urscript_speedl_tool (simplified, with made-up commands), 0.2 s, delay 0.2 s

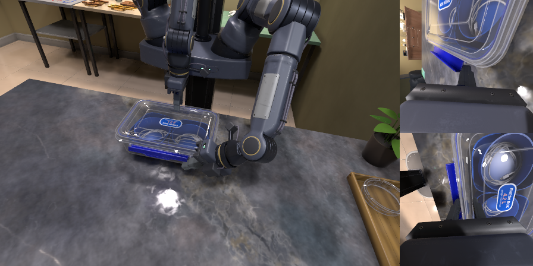R -39 460 658, 0 100 0, -18 0 -98, 29. L 4 498 411, -72 64 25, 67 75 1, 0. Base. Camera 560, 6 67 74, 100 -8 0

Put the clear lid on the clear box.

right: speedl(in_tool([0.000, 0.000, 0.000, 0.00, 0.00, 0.00]), a=5)
right: rq_move(254)
left: speedl(in_tool([0.018, -0.028, -0.022, -0.06, -0.01, -0.01]), a=5)
left: rq_move(255)
set_base([0.000, 0.000, 0.00])
